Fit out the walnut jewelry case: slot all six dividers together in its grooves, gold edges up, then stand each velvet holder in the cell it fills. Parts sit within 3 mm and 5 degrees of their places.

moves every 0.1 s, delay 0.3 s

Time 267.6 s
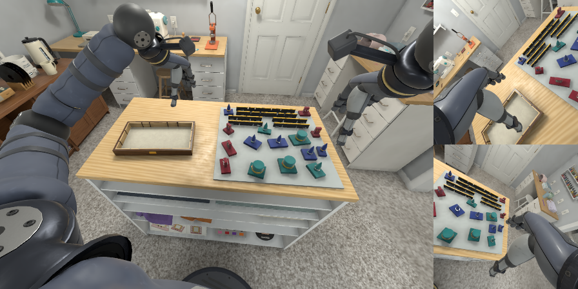C547 R569558324500600500537500593096t515488623i521606624m504606625r487607622l472604602e624533257 L474569370500600500463500407096t515512623i521394624m504394625r487393622l472396602e402563321 E522548

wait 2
Li501500500r500511501l500502501
Li502500500m501500500r500542494l502524507
Lm502500500r502564467l506554496
Li502500500r503552448l507562468
Lr502525453l504539454
Lr501504475l502513465
Ll501500485
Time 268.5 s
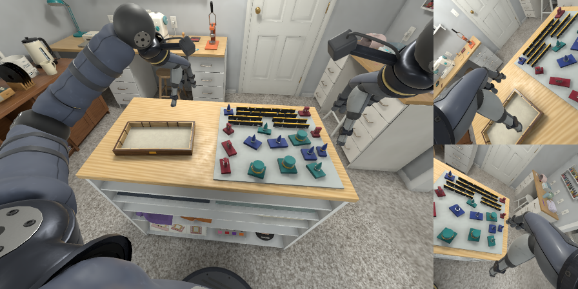C547 R569558324500600500537500593096t515488623i521606624m504606625r487607622l472604602e624533257 L474569370500600500463500407096t515512623i523395624m505394625r488435615l474421609e402563321 E522548

Lt500499500i500501500m500501500r500500497l501500493
L500499500t500491501i500512501m500509500
Lt500489501i500515501m500512500
L500499500t500485501i500513500m500512500
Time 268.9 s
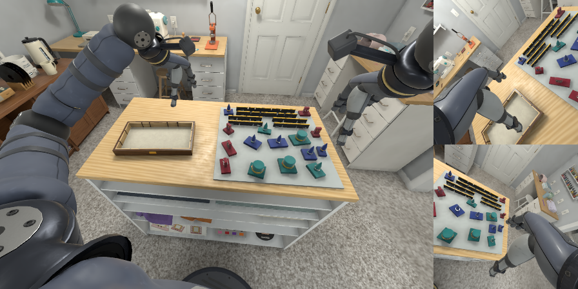C547 R569558324500600500537500593096t515488623i521606624m504606625r487607622l472604602e624533257 L474569370500600500463500407096t515512623i524395624m506394625r490460568l479462564e402563321 E522548

Lt500487500i500511500m500512500
Lt500487500i500512500m500512500
Lt500486500i500513500m500512500
Lt500487500i500512500m500512500
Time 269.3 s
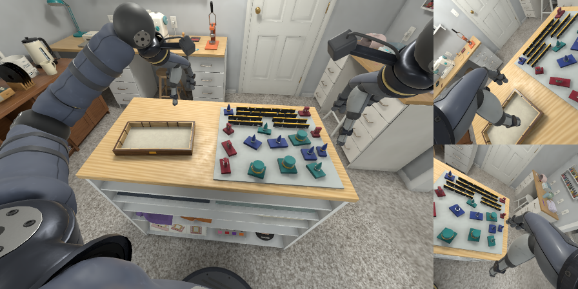C547 R569558324500600500537500593096t515488623i521606624m504606625r487607622l472604602e624533258 L474569370500600500463500407079t515501624i524409625m506405625r490460566l479461559e402563321 E522548

Lt500489500i500512500m500512500
R500496500e500497500 L500496499t500491500i500512500m500512500e500497500
R500491500e500491500 L500491499t500491500i500512500m500512500e500491500
R500485499e500484500 L500484500t500491500i500505500m500512500e500484500
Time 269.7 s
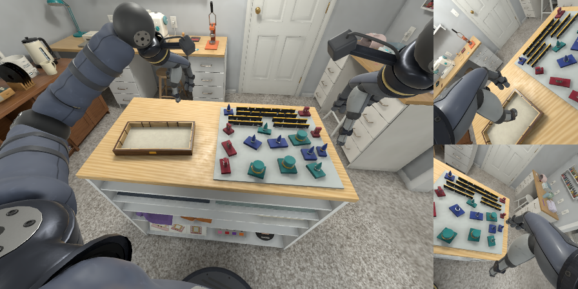C547 R569558324500600500537500593096t515488623i521606624m504606625r487607622l472604602e624533258 L474568370500600500463500407048t515485624i524424625m506420625r490460566l479461559e402563321 E522548

R500479499e500480500 L500479500t500491500i500505500m500505500e500480500
R500475499e499477500 L500475500t500496500i500502500m500505500e501478501
R500475500e499478500 L500476500t500496500e501479501
R500478500e500480500 L500479500t500497499i499503499m500504499r500499499e501480501
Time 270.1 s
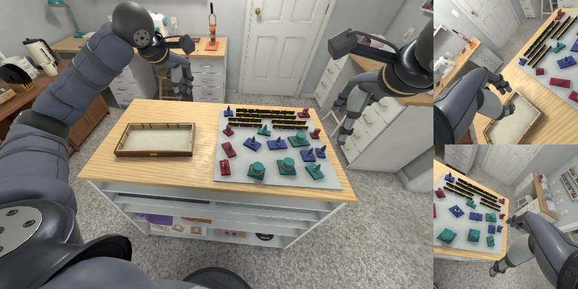C547 R568558324500600500537500593096t515488623i521606624m504606625r487607622l472604602e624533257 L474568370500600500463500407023t515474624i524437626m506435626r490460566l479461559e402563321 E522548

R500480500e500481500 L500480500t501491497i499505498m500505498r500500497l500499498e501481500
R500480500e500480500 L500479500t500499500i500499500m501500500r500499500l500499500e500480500
R500481499e500480500 L500481499i501498501r500500501l500500501e499480499
R500480499e500479500 L500479499m500497501e499479500
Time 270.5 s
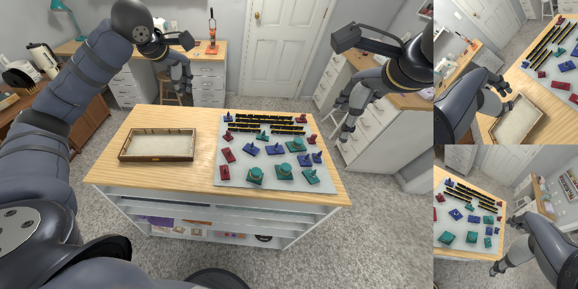C547 R569556324500600500537500593096t515488623i521606624m504606625r487607622l472604602e624532258 L474567370500600500463500407013t515468624i524439625m506439625r490460566l479461559e403562322 E522548

R500481500e500480500 L500480500e500480500
R500480500e500480500 L500480500t500501500e500480500
R500480500e500480500 L500481500e500480500
R500480500e500480500 L500480500e500480500
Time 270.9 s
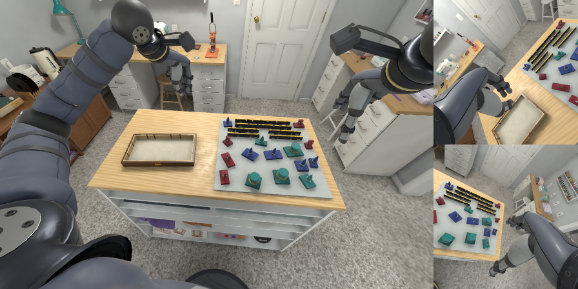C547 R568557324500600500537500593096t515488623i521606624m504606625r487607622l472604602e624532258 L474567370500600500463500407012t515466624i524439626m507440625r490460566l479461560e403562322 E522548

R500480500e500480500 L500480500e500480500
R500481500e500481500 L500480500e500480500
R500483500e500482500 L500483499e499482499
R500487500e501484499 L500487499e498484498
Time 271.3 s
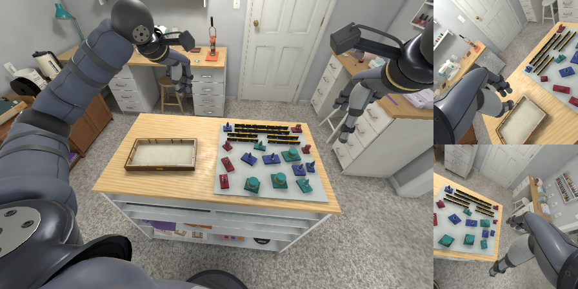C547 R568557324500600500537500593096t515488623i521606624m504606625r487607622l472604602e624532258 L474567370500600500463500407013t515467624i524439626m506439625r490460566l479461560e403562322 E522548

R500493499e501490499 L500493500e498490498
hold
hold
hold
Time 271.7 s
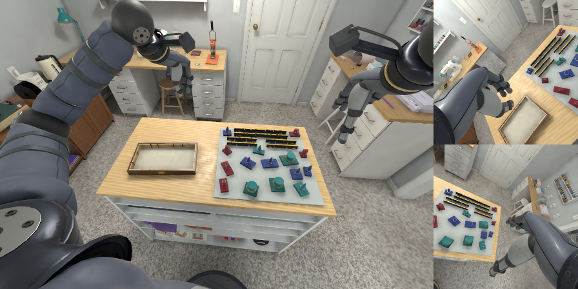C547 R568557324500600500537500593096t515488623i521606624m504606625r487607622l472604602e624532258 L474567370500600500463500407013t515467624i524439626m506439625r490460566l479461560e402563322 E522548

hold
R500499500
B505500498
B517500494
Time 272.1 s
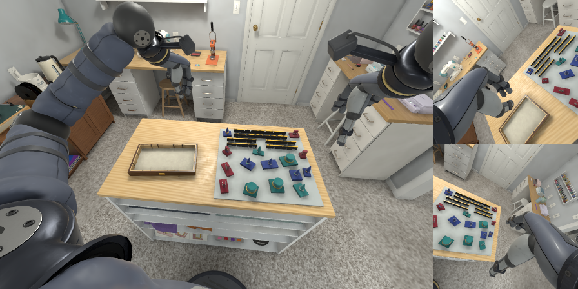C547 R568558324500600500537500593096t515488623i521606624m504606625r487607622l472604602e624533257 L474568370500600500463500407013t515467624i524439626m506439625r490460566l479461560e402563321 E522548

B532500488
B543499484
B547499482
B542499486
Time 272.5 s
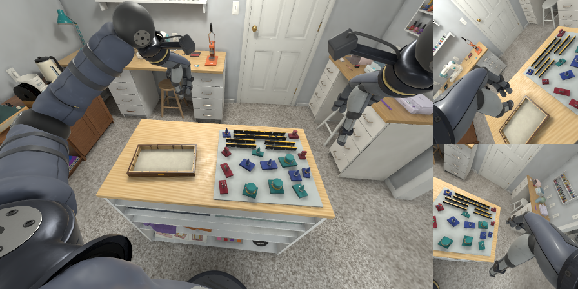C547 R569558324500600501537499593096t515488623i521606624m504606625r487607622l472604602e625533259 L474568370500600500463500407013t515467624i524439626m506439625r490460566l479461560e403563323 E522548

B530500491
B514500495
B502500491
B498500479
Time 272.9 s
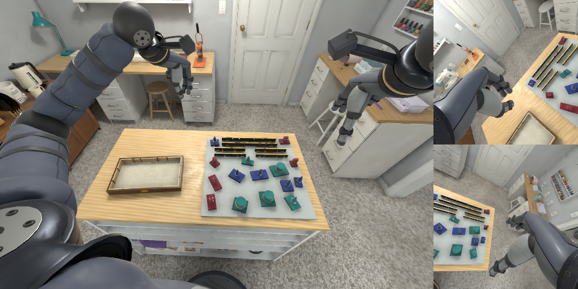C547 R568559324500600499537501593096t515488623i521606624m504606625r487607622l472604602e623532255 L474569370500600499463499407013t515467624i524439626m506439625r490460566l479461560e401563319 E522548

R496496487 B499500463
L503498496 B499500448
R508504507 B500500438
B501500432
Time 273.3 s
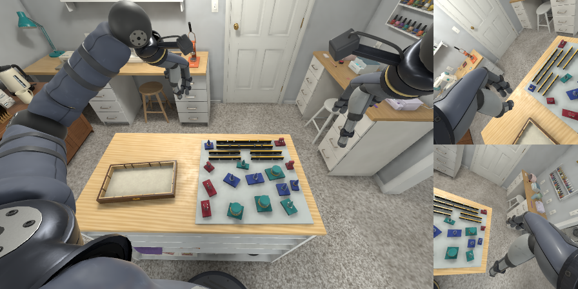C548 R568558322500600500537500593096t515488623i521606624m504606625r487607622l472604602e624532253 L473569368500600499463499407013t515467624i524439626m506439625r490460566l479461560e400562317 E522548

R503503507 L503503507 B501500431
B500500433
B500500440
B499500450
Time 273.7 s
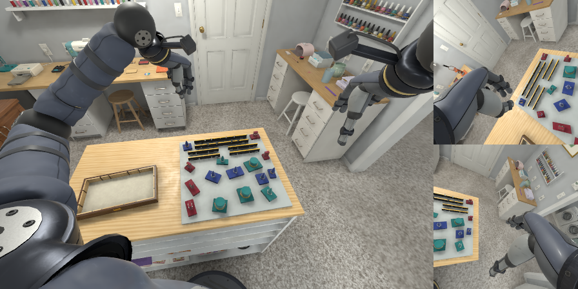C547 R569558324500600500537500593096t515488623i521606624m504606625r487607622l472604602e624533257 L475568370500600500463500407013t515467624i524439626m506439625r490460566l479461560e402563321 E522548

L499500500 B499500463
L498503505 B500500478
R497501505
L496500501
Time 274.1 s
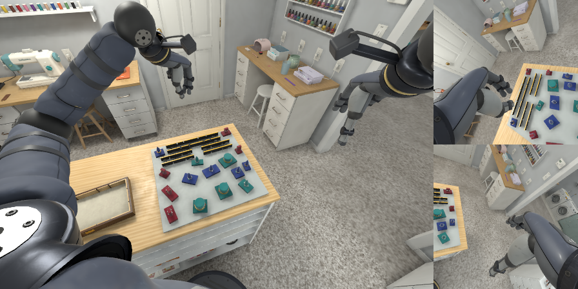C547 R569558324500600500537500593096t515488623i521606624m504606625r487607622l472604602e624533259 L475568370500600500463500407013t515467624i524439626m506439625r490460566l479461560e402563323 E522548

hold
hold
hold
hold
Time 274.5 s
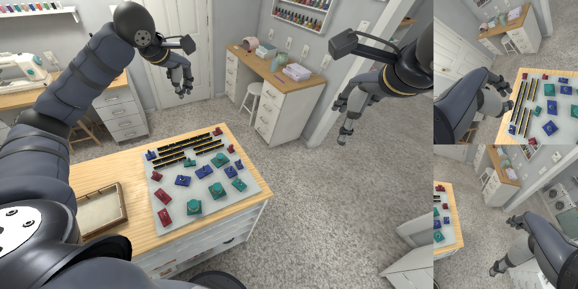C547 R568558324500600500537500593096t515488623i521606624m504606625r487607622l472604602e624533257 L474568370500600500463500407013t515467624i524439626m506439625r490460566l479461560e402563321 E522548

hold
hold
hold
hold
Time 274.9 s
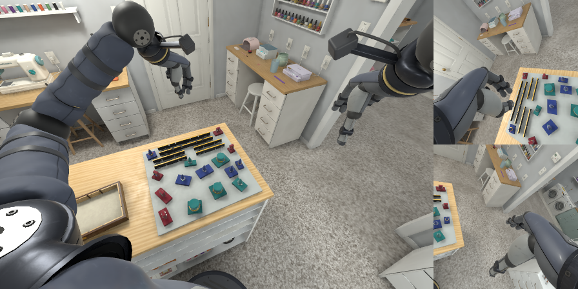C547 R569558324500600500537500593096t515488623i521606624m504606625r487607622l472604602e624533258 L474568370500600500463500407013t515467624i524439626m506439625r490460566l479461560e402563322 E522548

E505501
E526504
E558509
E591515
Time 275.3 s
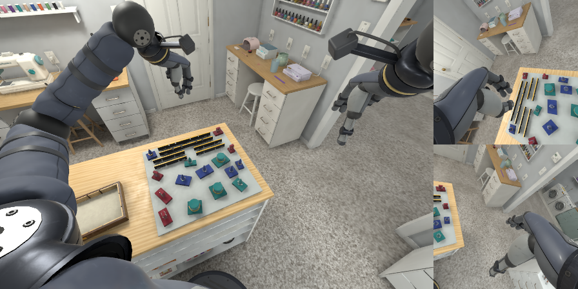C547 R569558324500600500537500593096t515488623i521606624m504606625r487607622l472604602e625533257 L474568370500600500463500407013t515467624i524439626m506439625r490460566l479461560e402563321 E522548

E612518
E616519
E600516
E568511
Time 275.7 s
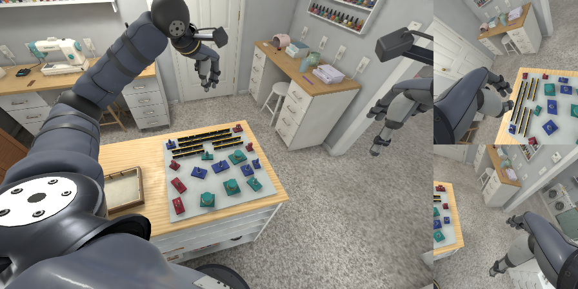C549 R586557309500600500554500584096t515488623i521606624m504606625r487607622l472604602e627532233 L502568373500600500446500416013t515467624i524439626m506439625r490460566l479461560e422562340 E533550

hold
hold
hold
hold
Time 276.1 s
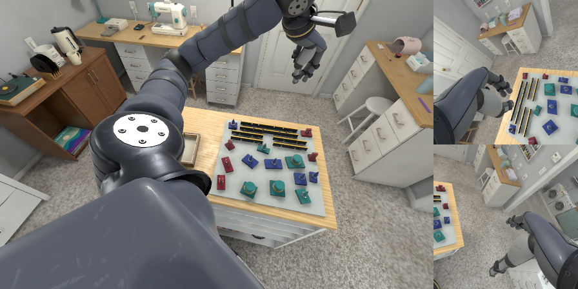C553 R611556267500600500585500552096t515488623i521606624m504606625r487607622l472604602e616531180 L563566360500600500415500448013t515467624i524439626m506439625r490460566l479461560e476561365 E559554

hold
hold
L500508504500498500500
L501517509500496500500
L503529515500493500500
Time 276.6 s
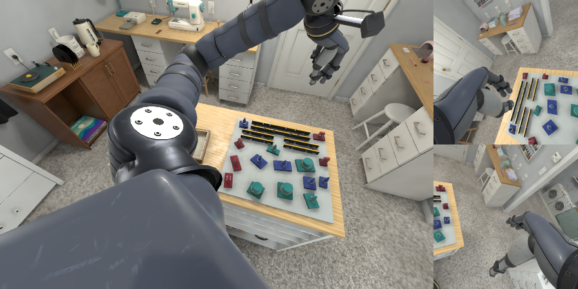C553 R613556261500600500588500548096t515488623i521606624m504606625r487607622l472604602e613531174 L569566357500600500412500452013t515467624i524439626m506439625r490460566l479461560e483561366 E562554

L505540519500490500500
L507547523500489500500
L508550525500488500500
L508551525500488499500
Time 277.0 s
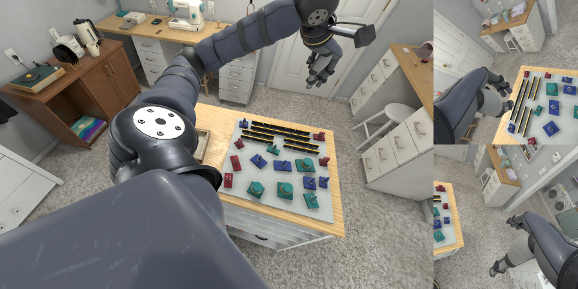C553 R613556261500600500588500548096t515488623i521606624m504606625r487607622l472604602e613531175 L570573361500600500415500447013t515467624i524439626m506439625r490460566l479461560e481563366 E562554

L508552524501488499500
L507552524501487500500
L508551525500487500500
L508551525500488500500e510516494
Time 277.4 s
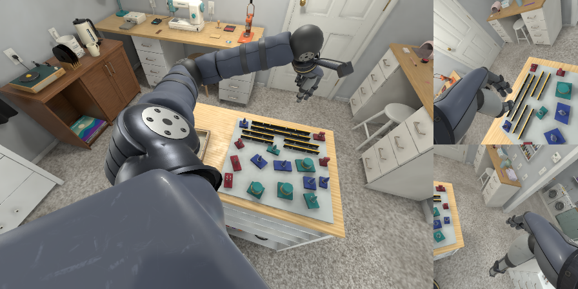C553 R613556261500600500588500548096t515488623i521606624m504606625r487607622l472604602e613531174 L573595371500600499426499433013t515467624i524439626m506439625r490460566l479461560e478570364 E562554

L508551525501488500500e512516493
L509551525501488499500
L508551524501487499500
L508551524501487500500
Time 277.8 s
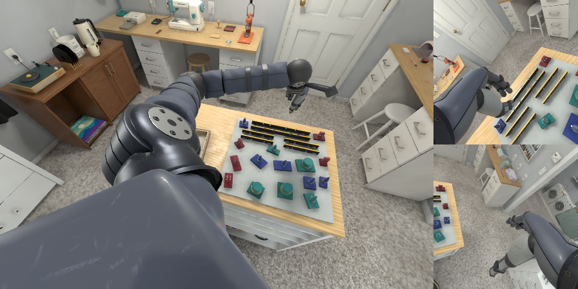C553 R613556261500600500588500548096t515488623i521606624m504606625r487607622l472604602e613531174 L576617382500600499440499420013t515467624i524439626m506439625r490460566l479461560e481578361 E562554

L508551524500488500500
L508548523500489500500
L508542521501489499500
L506531516501492499500
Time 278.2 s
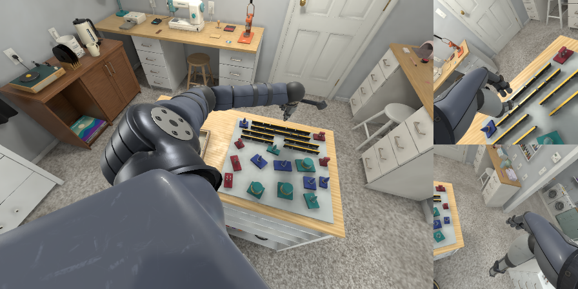C553 R613556261500600500588500548096t515488623i521606624m504606625r487607622l472604602e613531174 L580640393500600500456500410013t515467624i524439626m506439625r490460566l479461560e489587356 E562554

L504520510501495500500
L502509505501497500500
hold
hold
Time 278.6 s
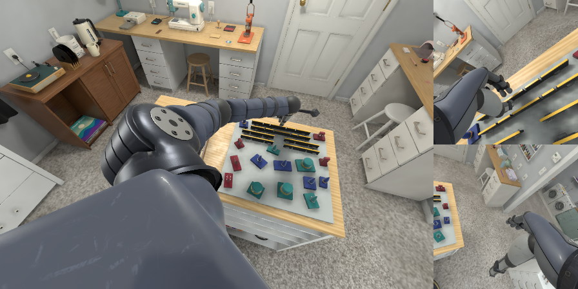C553 R613556261500600500588500548096t515488623i521606624m504606625r487607622l472604602e613531174 L582659402500600499470499405013t515467624i524439626m506439625r490460566l479461560e501592350 E562554

L501499500
hold
hold
Le500503497
Le501509493
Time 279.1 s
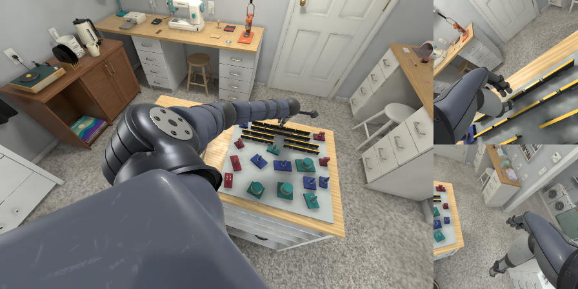C553 R613556261500600500588500548096t515488623i521606624m504606625r487607622l472604602e613531175 L583661404500600500472500404013t515467624i524439626m506439625r490460566l479461560e504593348 E562554

Le502513489
Le503514487
Le504513487
Le505512487
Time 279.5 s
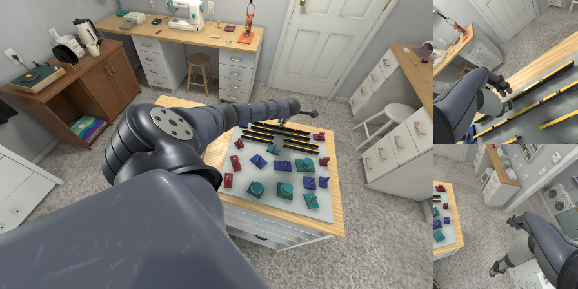C553 R613556261500600500588500548096t515488623i521606624m504606625r487607622l472604602e613531174 L583661404500600500472500404013t515467624i524439626m506439625r490460566l479461560e504595347 E562554

Le506512486
Le507511486
Le508510485
Le509509485
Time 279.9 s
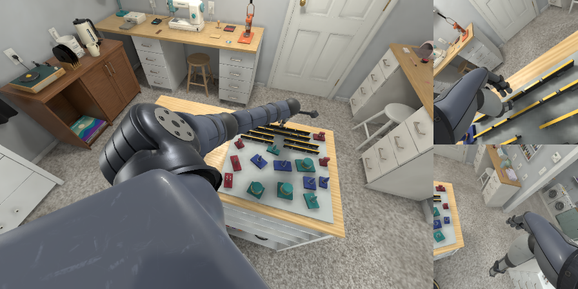C553 R613556261500600500588500548096t515488623i521606624m504606625r487607622l472604602e613531174 L583661404500600500472500404013t515467624i524439626m506439625r490460566l479461560e506600341 E562554

hold
hold
hold
L502505502
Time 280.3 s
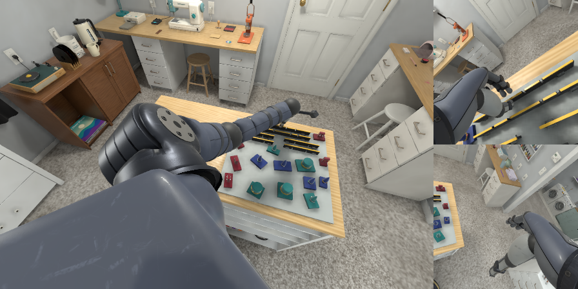C553 R613556261500600500588500548096t515488623i521606624m504606625r487607622l472604602e613531174 L583661404500600500472500404013t515467624i524439626m506439625r490460566l479461560e509605335 E562554

L504511503
L504514502
L502513500
L500508499
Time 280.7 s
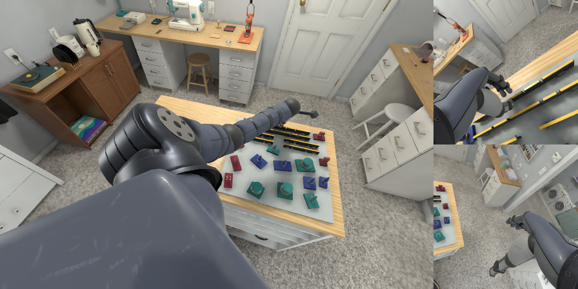C553 R613556261500600500588500548096t515488623i521606624m504606625r487607622l472604602e613531174 L583662404500600500472500404013t515467624i524439626m506439625r490460566l479461560e510605334 E562554

hold
hold
L500500500
hold
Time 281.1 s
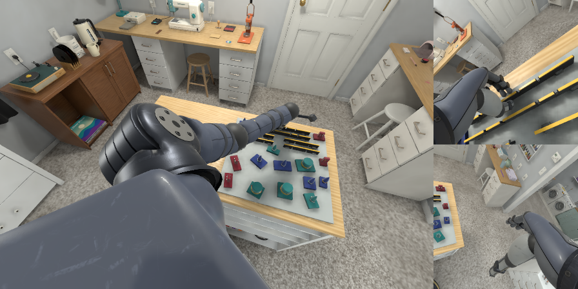C553 R613556261500600500588500548096t515488623i521606624m504606625r487607622l472604602e613531174 L584667405500600500472500404013t515467624i524439626m506439625r490460566l479461560e513603334 E562554

Lt500496500i500505500m500504500
L500500500499499500500t500495500i500506500m500505500
L500500500i500506500m500505500
Lt500496500i499507500m500505500
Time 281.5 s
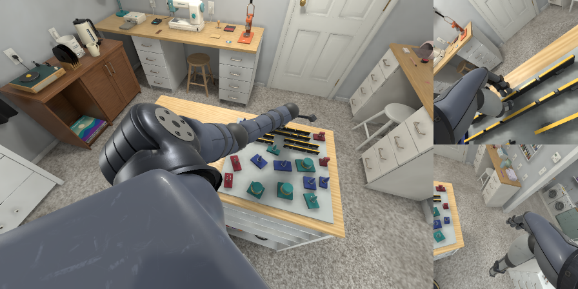C553 R613556261500600500588500548096t515488623i521606624m504606625r487607622l472604602e613531174 L584667405500600500472500404013t515467624i524439626m506439625r490460566l479461560e513603334 E562554

Lt500496500m500505500
Lt500499500i499502499m500505500
Lt500496498i499504498m500501499r500500499l500500499
Lt501493497r500500497l501500497
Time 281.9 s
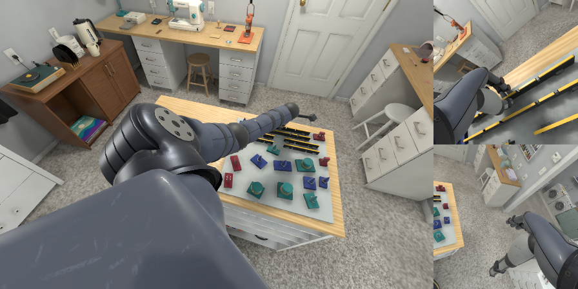C553 R613556261500600500588500548096t515488623i521606624m504606625r487607622l472604602e613531174 L584667405500600499473499404003t515463624i524445626m506445625r490460566l479461560e514603334 E562554

hold
L500498500t501493498i500501499m500501499r500500497
L500490499i500501499r500500497l500500497
L498479499
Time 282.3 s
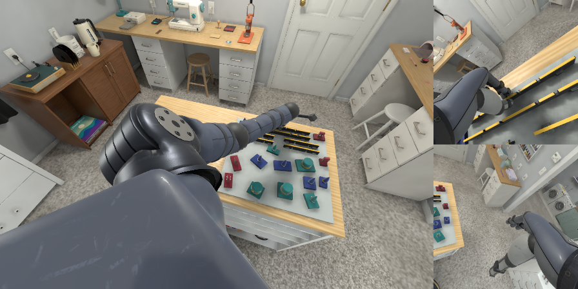C553 R613556261500600500588500548096t515488623i521606624m504606625r487607622l472604602e613531174 L584667405500600499473499404001t515464625i523449626m506447625r490460565l479461559e514603334 E562554

L492466499
L483459498r500499498l500499499
L467463497
L452474495500499500500i500499500l500499499e454518500
